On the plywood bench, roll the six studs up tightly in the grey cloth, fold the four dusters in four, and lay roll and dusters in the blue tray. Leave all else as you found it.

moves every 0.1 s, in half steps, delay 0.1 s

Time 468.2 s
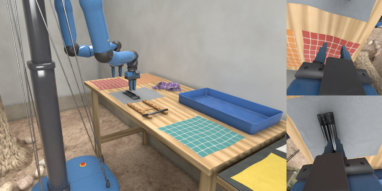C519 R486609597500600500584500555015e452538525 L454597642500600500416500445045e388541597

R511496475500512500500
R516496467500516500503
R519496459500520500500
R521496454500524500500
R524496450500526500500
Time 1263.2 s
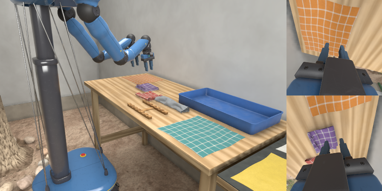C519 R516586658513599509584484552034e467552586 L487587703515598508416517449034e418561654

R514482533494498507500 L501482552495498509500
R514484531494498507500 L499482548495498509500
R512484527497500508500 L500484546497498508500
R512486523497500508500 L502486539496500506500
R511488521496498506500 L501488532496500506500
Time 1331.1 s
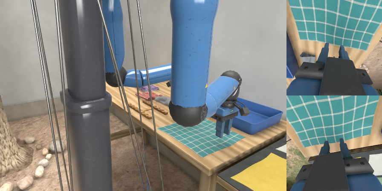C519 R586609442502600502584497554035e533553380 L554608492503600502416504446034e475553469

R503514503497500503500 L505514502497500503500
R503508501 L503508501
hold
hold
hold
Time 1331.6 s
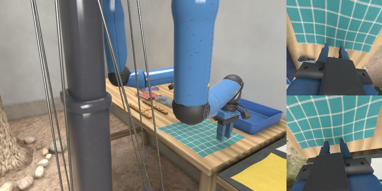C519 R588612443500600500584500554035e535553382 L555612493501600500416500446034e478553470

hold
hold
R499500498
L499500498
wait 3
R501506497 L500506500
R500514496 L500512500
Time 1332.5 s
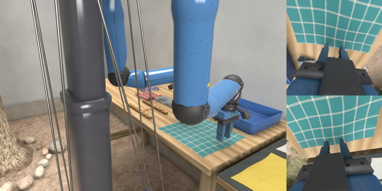C519 R588612442500600500584500554035e535553382 L555612492501600500416500446034e478553470

R498518496 L497518499
R498520496 L497520499
R498520496 L497518499
R501516497 L499516498
R501512497 L499514498
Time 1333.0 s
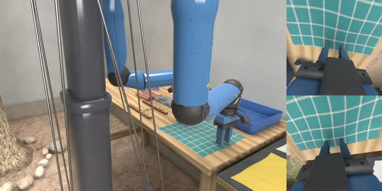C519 R587617441499600500584500554035e535553382 L554617492501600500416500446034e477553470

R500508500 L500510500
R498506501 L500506500
R500504500 L500504500
hold
hold
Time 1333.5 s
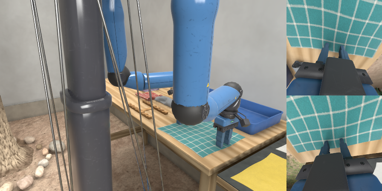C519 R587619441500600500584500554035e535553382 L554619492501600500416500446034e477553470

R500504500501500502491 L500502500500500500490
L500502500500500500490
L500502500500500500490
hold
L500502500500500500504
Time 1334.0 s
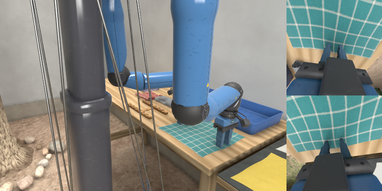C519 R587619441499600501584500554035e535553382 L554619492501600500416500446025e477553470

R499504498498500501503
R499504498500500500497 L500502500500500500492
hold
hold
hold
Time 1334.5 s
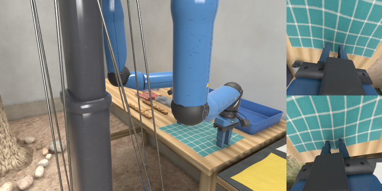C519 R588619441500600501584500554029e535553382 L554619492501600500416501446028e477553470

hold
L500502500500500500503
R500504500498500501492 L500502500500500500495
hold
R499504498500500500503
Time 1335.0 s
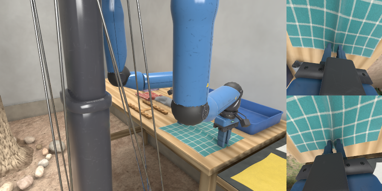C519 R588619441500600501584500554015e535553382 L554619492501600500416501446022e477553470

L498502501500500500490
hold
L500502500500500500504
R499504498499500503496 L500502500500500500497
hold
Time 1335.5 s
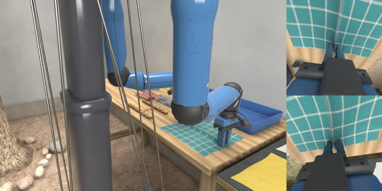C519 R588619441500600501584500554018e535553382 L554619492501600500416501446014e477553470

R500504500500500500500
hold
hold
hold
R499504498500500500494 L500502500498500501494
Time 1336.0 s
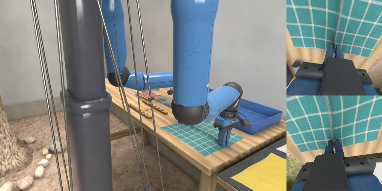C519 R588619441500600501584500554011e535553382 L554619492501600500416501446011e477553470

R499504498500500500494 L500502500498500501494
hold
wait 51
R499498498 L500498500
R499492498 L500492500
R500486500 L500484500
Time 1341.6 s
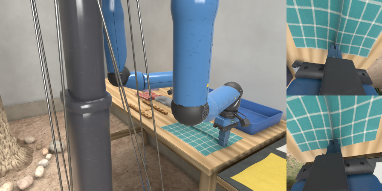C519 R588618441500600501584500554003e535553381 L554619492501600499416500446002e477553470

R500480500 L498480501
R497478499 L498478501
R497478499 L500478500
R500476500 L500476500502500499500
R502474499 L500474500
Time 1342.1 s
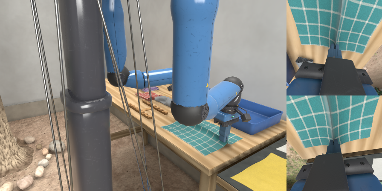C519 R587613441500600501584500554003e534553381 L554613492501600500416500446002e477553470

R503470501501500497500 L500470500503500497500
R502468504504500494500 L499468503505500496500
R501466502504498494500 L499466503504500494500
R501464502504498494500 L499464503504500494500
R502462505505500491500 L500462504505498491500
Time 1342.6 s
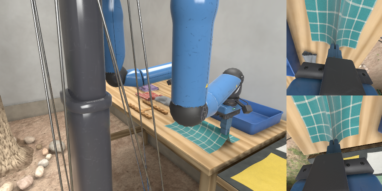C519 R588604442504600503584495555003e533553380 L554604492505600503416506446002e475553469

R502462505507500490500 L500462504507498490500
R502464505507498490500 L500464504507498490500
R502466505507498490500 L500466504507498490500
R504466505505498491500 L500466504508498492500
R505468507505498491500 L500468504506498493500
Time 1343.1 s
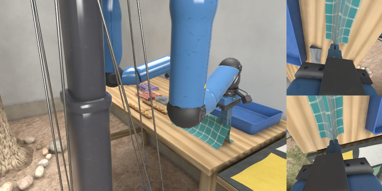C519 R588594443513599510582484555003e531553378 L554594494514599509418517445002e471553468

R504472509505498491500 L500474504505498491500
R503476507506498493500 L499478507506498493500
R503482507504498494500 L499480507504498494500
R506486508504498494500 L501486506504498494500
R507490510503498497500 L501492506503498497500
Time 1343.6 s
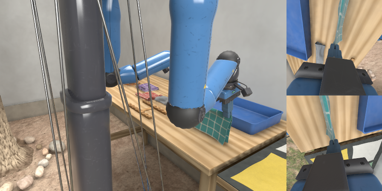C519 R590587446519597514580476556003e531553377 L554587495521597514421525444002e468553467

R507494512503496497500 L499494507503496497500
R509494516503492497500 L497494508503492497500
R511494519503492497500 L497494508503490497500
R512494523503490497500 L496494511503490497500
R516494526501488497500 L494494511504488498500
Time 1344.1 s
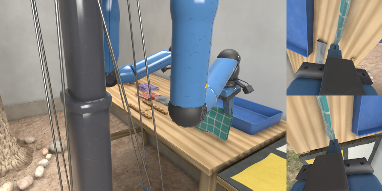C519 R592586450521596518575472559003e532553379 L553585497523596517425529440002e467553467

R517494530501486497500 L493494510502486499500
R518496531503486497500 L493496510501486497500
R517496534503484497500 L494496511503484497500
R517494534503484497500 L493496510504484498500
R518494536504482498500 L493496510502484499500
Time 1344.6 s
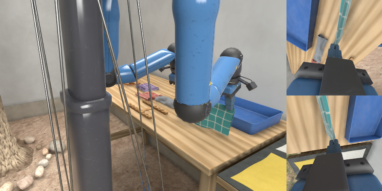C519 R597584459521595523565469569003e537553385 L552584500522595523435532431002e465553467

R518496536502482499500 L493496510502482499500
R519496538501482497500 L495496509502482499500
R517496538503484497500 L495496509502482499500
R516496537504484498500 L494498507502482499500
R513496536502484499500 L496498506502484499500
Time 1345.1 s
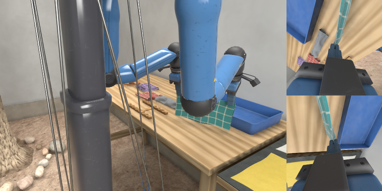C519 R602583469518594528553466578003e543552392 L550583503519594527447533422002e466553467

R513496534502484499500 L496498506502484499500
R512496532502484499500 L498498505502486499500
R511496530502486499500 L497498503502486499500
R509498526501488497500 L497498503502488499500
R508498523499490498500 L499498503500490500500
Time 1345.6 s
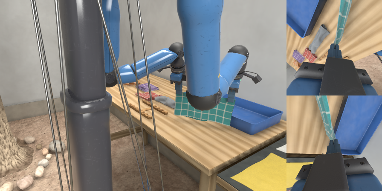C519 R605583478514594532541465584003e548549399 L549583504515594531459535416002e467553467

R505498517500492500500 L499498503500492500500
R504498509
hold
hold
hold
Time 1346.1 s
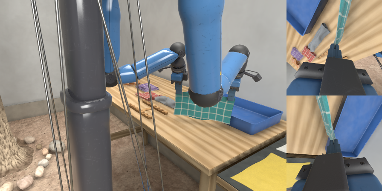C519 R606582481513594532537465586003e551548402 L549583504514594532463535414002e467553467

R500500500
hold
hold
L500500500
R499502498 L499504498
